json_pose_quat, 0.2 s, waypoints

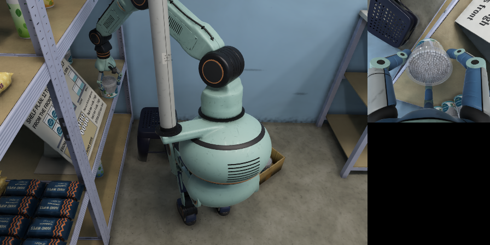R 470 366 545, 1 1 -100, 15 99 1, 81, tips 0 -48 147, 42 24 147, -43 25 147. Base. Camera -818 392 1393, 71 -23 -66, -29 -96 2
{"arm": {"position": [0.470, 0.366, 0.545], "rotation": [0.005, 0.076, 0.997, 0.005], "gripper": 0.081, "thumb": [0.000, -0.048, 0.147], "index": [0.042, 0.024, 0.147], "middle": [-0.043, 0.025, 0.147]}, "base": [0.000, 0.000, 0.000]}

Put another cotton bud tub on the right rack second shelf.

{"arm": {"position": [0.471, 0.366, 0.546], "gripper": 0.085, "thumb": [0.000, -0.051, 0.147], "index": [0.045, 0.026, 0.147], "middle": [-0.045, 0.026, 0.147]}}
